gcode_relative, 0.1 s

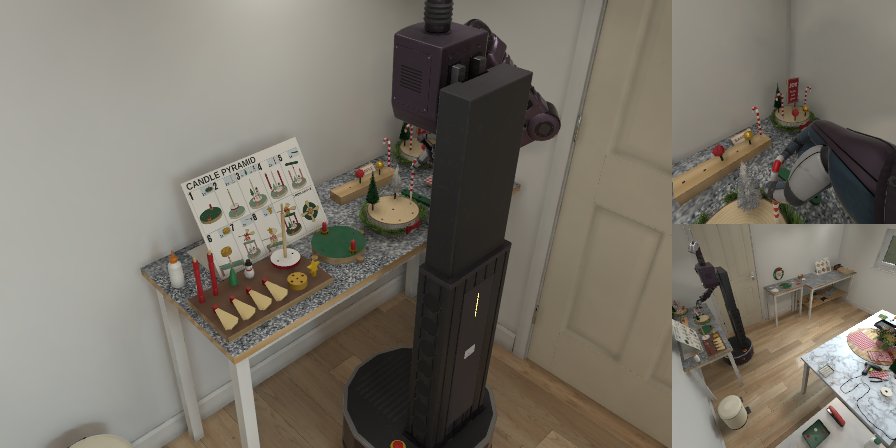R 261 -212 972, 60 26 -76, 41 -91 1, 19, tips 13 17 105, 12 60 105, 6 37 56, -8 35 49, -18 34 45. Base. Camera -874 1145 1949, 61 -55 -57, -67 -74 -1

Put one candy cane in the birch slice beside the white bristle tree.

G91 G1 X0.1 Y-0.6 Z-1.3 A0.0 B0.0 C0.0 S3.6
